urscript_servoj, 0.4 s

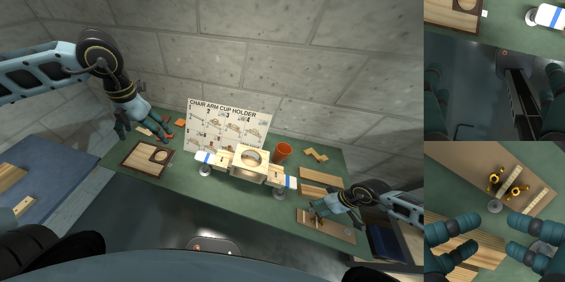R joints 61 90 -102 109 -102 49 92, 322 -428 57, 3 6 -100, -34 94 5, 23, tips 19 -20 108, 19 20 108, -19 20 108, -19 -26 112. L joints 123 65 -107 122 -71 94 -34, 388 238 373, 0 0 -100, 0 -100 0, 112, tips 19 66 131, 19 -66 131, -19 -66 131, -19 66 131. Torso joints 863. Base. Camera 128 7 697, 62 7 -78, 11 -99 0
servoj([1.0711, 1.5772, -1.7883, 1.9010, -1.7861, 0.8490, 1.6050]) # right
rq_move(202) # right
set_thumb([0.019, -0.020, 0.108]) # right
set_index([0.019, 0.020, 0.108]) # right
set_middle([-0.019, 0.020, 0.108]) # right
set_ring([-0.019, -0.026, 0.112]) # right
servoj([2.1528, 1.1330, -1.8671, 2.1249, -1.2429, 1.6452, -0.6018]) # left
rq_move(0) # left
set_thumb([0.019, 0.066, 0.131]) # left
set_index([0.019, -0.066, 0.131]) # left
set_middle([-0.019, -0.066, 0.131]) # left
set_ring([-0.019, 0.066, 0.131]) # left
set_torso([0.863])
set_base([0.000, 0.000, 0.0000])

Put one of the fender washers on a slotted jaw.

servoj([1.0209, 1.5385, -1.8015, 1.8987, -1.9740, 0.7371, 2.1604]) # right
rq_move(197) # right
set_thumb([0.019, -0.020, 0.109]) # right
set_index([0.019, 0.021, 0.109]) # right
set_middle([-0.019, 0.022, 0.109]) # right
set_ring([-0.019, -0.022, 0.109]) # right
set_base([0.000, 0.000, -0.0001])
